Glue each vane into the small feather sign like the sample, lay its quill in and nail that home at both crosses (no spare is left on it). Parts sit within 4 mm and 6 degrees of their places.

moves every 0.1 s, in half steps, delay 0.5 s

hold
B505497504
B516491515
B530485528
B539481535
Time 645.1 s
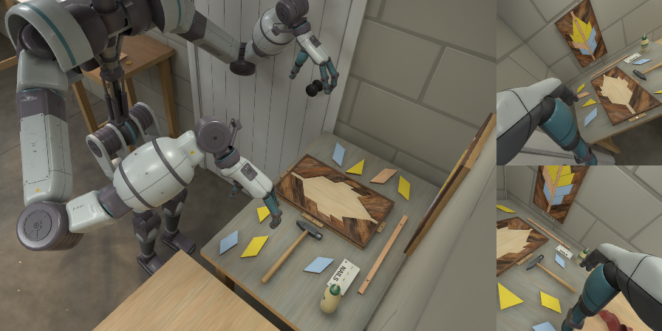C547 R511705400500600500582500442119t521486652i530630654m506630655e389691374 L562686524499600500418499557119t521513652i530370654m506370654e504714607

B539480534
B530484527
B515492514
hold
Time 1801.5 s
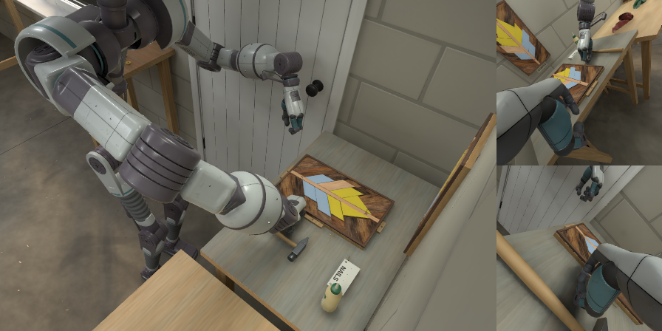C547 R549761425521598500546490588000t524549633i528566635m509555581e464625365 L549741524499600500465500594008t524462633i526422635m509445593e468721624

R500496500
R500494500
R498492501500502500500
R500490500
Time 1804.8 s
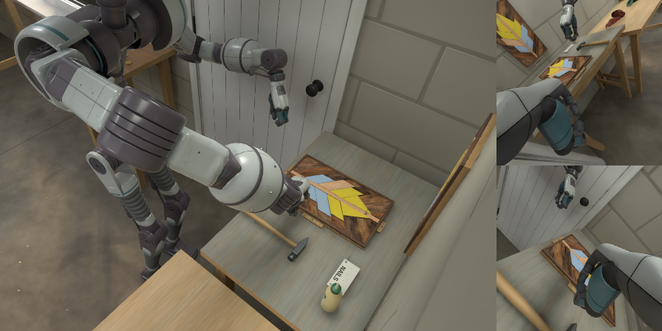C547 R549738425521598500547490588000t524549633i528566635m509555581e460606365 L538749545499600500465500594003t524459633i527425636m509445593e445717635

R548520571499514496500
R551520579499518496500
R552514585496522495500
R549512588496522495500
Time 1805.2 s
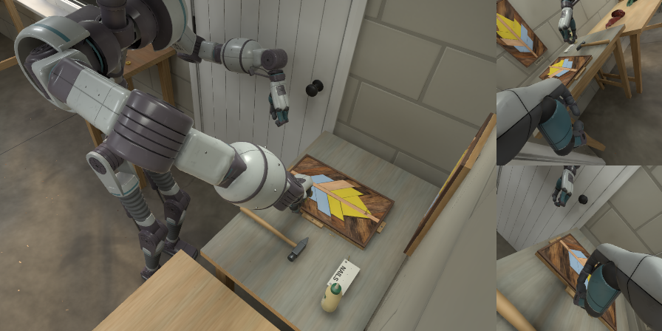C547 R554741431522598499550490586000t524549633i528566635m509555581e465610369 L539749545499600500465500594003t524459633i527425636m509445593e445717635

R544510591498524494500
R539506591498526494500e534560532
R536502585496526495500e529566529
R530500581496528495500e523574527
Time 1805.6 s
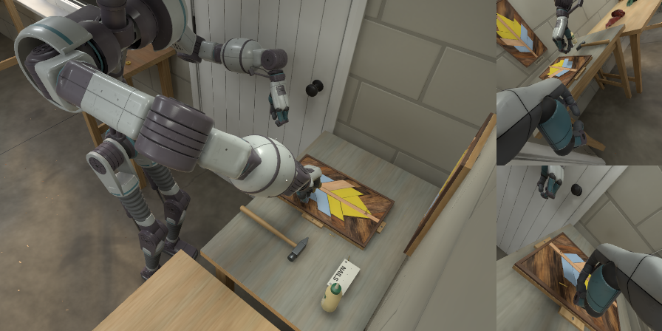C547 R564745447523597496560489580000t524549633i528565635m509555581e475618377 L539749545499600500465500594003t524459633i527425636m509445593e445717635

R525496576498528494500t500502499i500499499e519578528
R519494572499528496500m500500502e515584529 L500502500
R514492567497530497500m500500503e514588531
R510492562494532495500t500501499i500499500e513590536
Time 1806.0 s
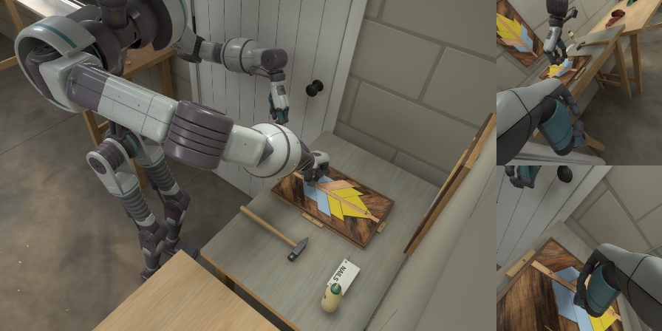C547 R573747466524596490573489568000t524549633i528565635m509555581e483628386 L538749545499600500465500594004t524459633i527425636m509445593e445718635

R504492557494532495500m500500502e513588542
R500492550496534495500e511582545
R497490540496538495500e508574550
R492494529495540497500m500500501e508570554
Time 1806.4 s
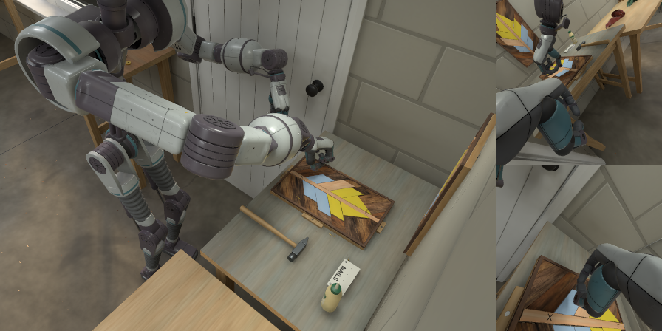C547 R578746482523596483585489551000t524549633i528566635m509555582e487645392 L539749545499600500465500594004t524459633i527425636m509445593e445717635

R489494518493542498500i501498499e508558554
R483500507493544498500
R480504497494548500500i500498499
R477504486494550500500e512520547
